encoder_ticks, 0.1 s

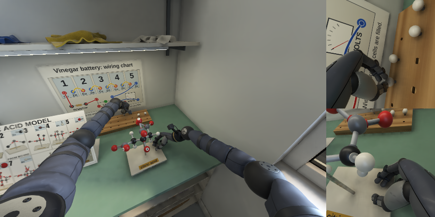R joints 71 -5 -94 51 119 -40 9, 511 231 36, -57 45 -68, 72 68 -15, 22, tips 15 28 124, 24 65 125, 6 65 125, -10 41 66, -22 39 60. L joints 57 45 -35 42 38 -43 -16, 701 614 69, 10 45 -89, -99 1 -11, 4, tips 16 -36 123, 23 -54 125, 6 -57 124, -10 -41 59, -21 -40 53. Torso joints 708. Base. Head 22 33. Camera 129 31 590, 78 31 -54, 37 -93 0
2854,1996,980,2626,3405,1596,2152,22,15,28,124,24,65,125,6,65,125,-10,41,66,-22,39,60,2697,2555,1651,2522,2478,1558,1860,4,16,-36,123,23,-54,125,6,-57,124,-10,-41,59,-21,-40,53,708,0,0,2048,2297,2426

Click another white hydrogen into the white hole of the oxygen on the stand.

2839,1981,975,2594,3405,1579,2136,31,15,28,125,24,65,125,2,84,131,-10,41,66,-21,39,60,2718,2552,1651,2512,2482,1544,1846,1,16,-39,122,23,-52,124,6,-55,124,-10,-42,58,-21,-41,52,707,0,0,2048,2296,2426
